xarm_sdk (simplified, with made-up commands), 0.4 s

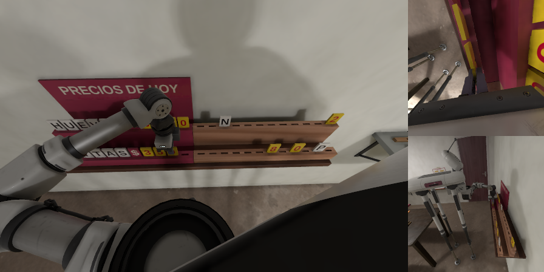R 575 -37 937, 0 0 -100, 93 -37 0, 5. Base. Head -23 52. Camera 239 -29 1426, 56 -24 -79, -39 -92 0
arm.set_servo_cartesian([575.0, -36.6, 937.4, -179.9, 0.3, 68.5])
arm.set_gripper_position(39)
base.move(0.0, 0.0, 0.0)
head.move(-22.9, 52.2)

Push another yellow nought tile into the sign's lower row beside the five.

arm.set_gripper_position(155)
base.move(-0.1, -0.1, 0.0)
head.move(-22.8, 52.2)
